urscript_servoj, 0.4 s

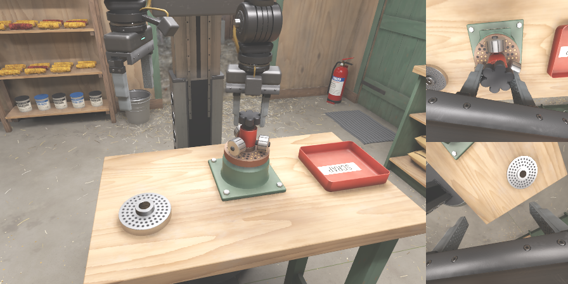R joints 110 35 -119 120 -67 5 108, 457 -248 242, 0 0 -100, 90 -43 0, 110. L joints 93 -4 -111 87 -69 4 -20, 487 -11 164, 0 0 -100, 35 94 0, 47. Torso joints 854. Base. Camera 1029 -253 462, -82 24 -52, 27 96 1
servoj([1.9161, 0.6102, -2.0800, 2.1017, -1.1647, 0.0912, 1.8850]) # right
rq_move(0) # right
servoj([1.6268, -0.0647, -1.9327, 1.5154, -1.2089, 0.0752, -0.3495]) # left
rq_move(145) # left
set_torso([0.854])
set_base([0.000, 0.000, 0.0000])

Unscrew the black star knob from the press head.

servoj([1.9189, 0.6113, -2.0791, 2.1055, -1.1657, 0.0925, 1.8875]) # right
servoj([1.6292, -0.0615, -1.9229, 1.5211, -1.2177, 0.0755, 0.5521]) # left
rq_move(168) # left
set_torso([0.853])
set_base([0.000, 0.000, -0.0003])
